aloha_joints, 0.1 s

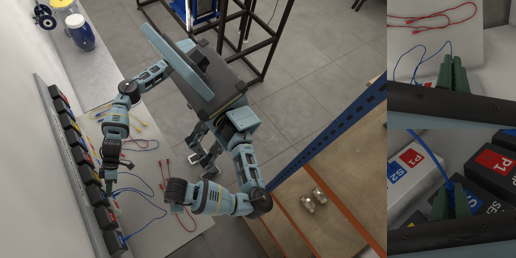R joints 115 -8 -87 51 79 -47 75, 657 186 1102, 51 55 -66, -1 77 63, 11. L joints 129 71 -84 109 103 -106 16, 425 381 1141, 7 -4 -100, 43 91 0, 3. Torso joints 454. Base. Camera 452 580 2128, -24 -41 -88, -86 51 -1
[2.248, 1.231, -1.464, 1.899, 1.795, -1.841, 0.272, 0.02, 2.006, -0.139, -1.527, 0.898, 1.379, -0.821, 1.314, 0.10, 0.454, 0.000, 0.000, 0.000]

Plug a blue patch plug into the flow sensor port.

[2.246, 1.228, -1.465, 1.893, 1.793, -1.840, 0.269, 0.06, 2.003, -0.136, -1.533, 0.899, 1.357, -0.804, 1.329, 0.00, 0.454, 0.000, 0.000, 0.000]
